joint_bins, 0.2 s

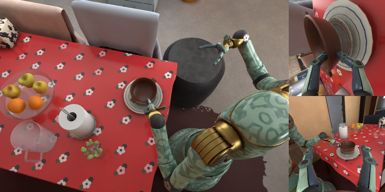R joints 24 32 -1 118 114 -76 49, 350 -86 264, 4 100 -7, 100 -5 -9, 83, tips 0 -50 96, 0 49 97. L joints -11 28 4 134 29 -64 -2, 363 203 69, 74 -20 -64, -60 25 -76, 1, tips 0 3 94, 0 -8 96. Torso joints 333. Camera 80 382 959, 33 -19 -92, -52 -85 -1

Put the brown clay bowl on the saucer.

128 128 128 128 128 128 128 255 128 128 128 128 128 128 125 126 125 122 126 136 125 0 128 128 128 128 128 128 128
